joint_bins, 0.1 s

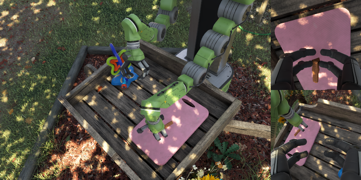R joints -18 2 72 63 66 -140 148, 565 18 661, 37 34 -87, 40 -90 -18, 42, tips 18 -29 130, 18 29 131, -18 29 130, -18 -29 131. L joints 2 49 -3 60 58 -145 131, 632 216 455, -10 0 -99, -26 -97 3, 9, tips 18 17 128, 18 -8 127, -18 -16 131, -18 16 131. Torso joints 274. Camera 968 573 1420, -36 -52 -78, -73 68 -11

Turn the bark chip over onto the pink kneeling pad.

124 130 127 130 118 126 126 85 128 128 128 128 128 128 128 128 128 128 128 128 128 129 126 124 121 136 122 18 128 128 128 128 128 128 128 128 128 128 128 128 124
